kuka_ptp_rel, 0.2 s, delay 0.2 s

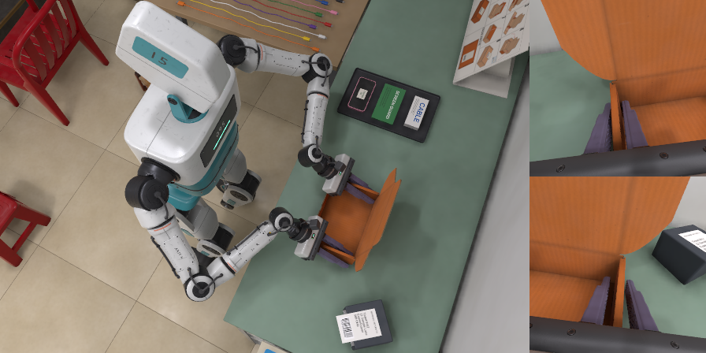R joints 40 29 -63 107 -3 -74 65, 591 -109 884, 84 1 -55, 3 -100 2, 28. L joints 56 33 -83 107 3 -76 83, 590 115 884, 84 2 -54, 2 -100 -1, 18. Torso joints 373. Base. Camera 568 -503 2422, -19 33 -93, 91 42 -4

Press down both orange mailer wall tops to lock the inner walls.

R: PTP_REL {A1 -0.05, A2 0.11, A3 0.01, A4 0.25, A5 -0.01, A6 -0.14, A7 -0.01}
R: GRIP(32.4)
L: GRIP(32.4)
